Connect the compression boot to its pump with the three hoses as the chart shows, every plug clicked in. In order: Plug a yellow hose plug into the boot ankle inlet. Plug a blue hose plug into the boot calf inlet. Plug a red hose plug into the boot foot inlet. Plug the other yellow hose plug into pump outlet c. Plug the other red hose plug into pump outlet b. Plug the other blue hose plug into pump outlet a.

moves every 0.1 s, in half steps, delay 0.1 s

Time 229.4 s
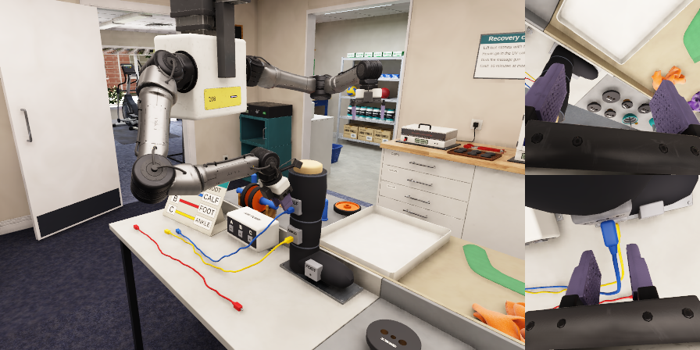C517 R515608509537589528560500420032e427567454 L602548587504600491595493468094e566523663

R445532472500540500500
R447540472500540500500
R451546472500540500500
R455550471498540500500
R459554473498540500500
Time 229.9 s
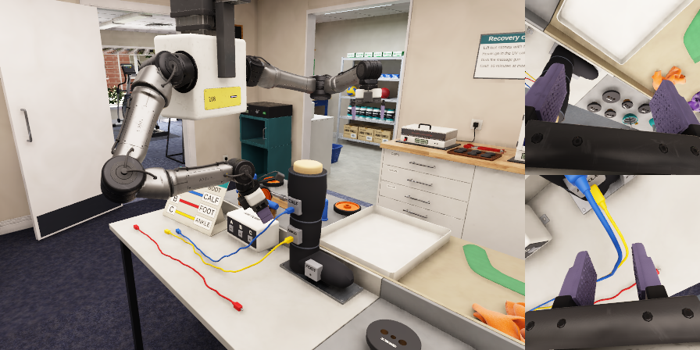C517 R500616501544589513527501404042e408568456 L601548587504600491595493468094e566523663

R459556475500540502500
R461558475500540500500
R463558475500540500500
R465560475500540500500
R465558475500540500500
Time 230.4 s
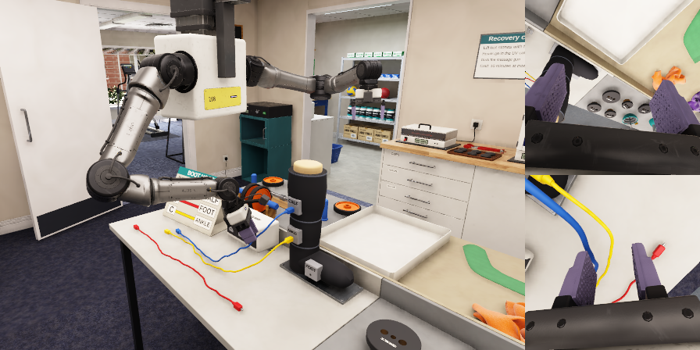C517 R490631494545589497491501400042e396572464 L601548588504600491595493468094e566523663

R463560477498540502500e473518537
R463560477498540502500
R465558475500540500500
R463558477500540500500
R463558477498540500500
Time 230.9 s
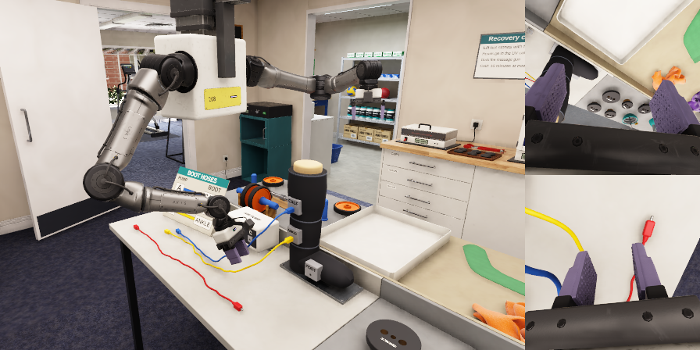C517 R480647488540589481456501410042e388577474 L601548588504600491595493468094e566523663

R463560477498540500500
R465554479500536500500
R473542483500528500500
R484526489500518500500
hold
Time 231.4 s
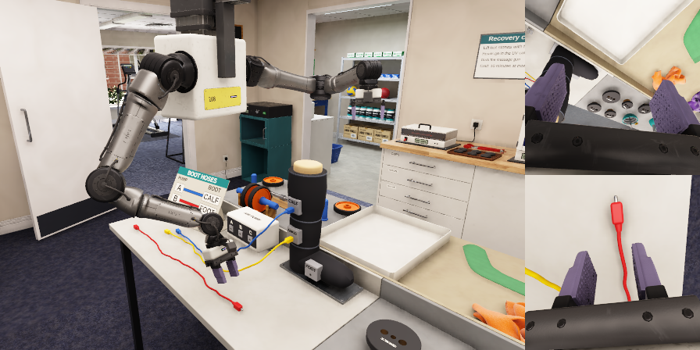C517 R472661482532589468429500429042e385582486 L601548588504600491595493468094e566523663

R498502498500504502500
hold
R500500500500500500500
R504504496500498500490
R512514486500500500500
